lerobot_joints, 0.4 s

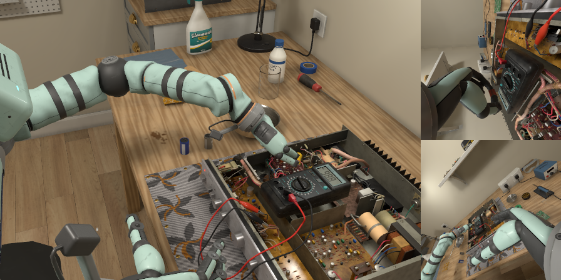R joints 40 77 54 124 -111 114 -98, 391 -302 1181, 31 93 -18, 84 -36 -40, 81, tips 13 -10 103, 18 89 104, 3 90 105. L joints 108 45 -70 76 91 -47 -23, 728 4 966, 69 3 -72, -11 99 -6, 7, tips 15 -25 90, 15 -51 92, 5 -38 54. Torso joints 115. Camera 317 -610 1542, 28 76 -59, 94 -34 0
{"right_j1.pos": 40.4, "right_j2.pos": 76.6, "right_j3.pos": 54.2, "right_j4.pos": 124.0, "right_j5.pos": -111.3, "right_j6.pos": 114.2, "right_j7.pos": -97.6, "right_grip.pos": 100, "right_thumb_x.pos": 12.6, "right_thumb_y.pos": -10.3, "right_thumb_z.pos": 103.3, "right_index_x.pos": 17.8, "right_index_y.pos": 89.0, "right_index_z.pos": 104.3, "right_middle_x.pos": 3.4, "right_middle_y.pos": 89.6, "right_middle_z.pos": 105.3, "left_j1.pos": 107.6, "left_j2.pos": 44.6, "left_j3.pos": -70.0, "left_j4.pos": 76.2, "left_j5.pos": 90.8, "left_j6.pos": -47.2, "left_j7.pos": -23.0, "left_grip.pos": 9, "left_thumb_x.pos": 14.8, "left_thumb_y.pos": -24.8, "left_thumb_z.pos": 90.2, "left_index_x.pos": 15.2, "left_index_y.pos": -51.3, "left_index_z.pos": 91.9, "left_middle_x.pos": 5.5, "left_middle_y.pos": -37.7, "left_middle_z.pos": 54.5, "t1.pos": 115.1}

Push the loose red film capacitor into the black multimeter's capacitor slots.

{"right_j1.pos": 40.5, "right_j2.pos": 76.7, "right_j3.pos": 54.3, "right_j4.pos": 123.9, "right_j5.pos": -111.3, "right_j6.pos": 114.3, "right_j7.pos": -97.6, "right_grip.pos": 100, "right_thumb_x.pos": 12.6, "right_thumb_y.pos": -10.3, "right_thumb_z.pos": 103.3, "right_index_x.pos": 17.8, "right_index_y.pos": 89.0, "right_index_z.pos": 104.3, "right_middle_x.pos": 3.4, "right_middle_y.pos": 89.6, "right_middle_z.pos": 105.3, "left_j1.pos": 105.6, "left_j2.pos": 37.7, "left_j3.pos": -70.8, "left_j4.pos": 64.0, "left_j5.pos": 85.5, "left_j6.pos": -36.7, "left_j7.pos": -41.3, "left_grip.pos": 0, "left_thumb_x.pos": 14.9, "left_thumb_y.pos": -28.6, "left_thumb_z.pos": 88.6, "left_index_x.pos": 15.9, "left_index_y.pos": -46.5, "left_index_z.pos": 89.9, "left_middle_x.pos": 5.5, "left_middle_y.pos": -37.7, "left_middle_z.pos": 54.4, "t1.pos": 114.8}
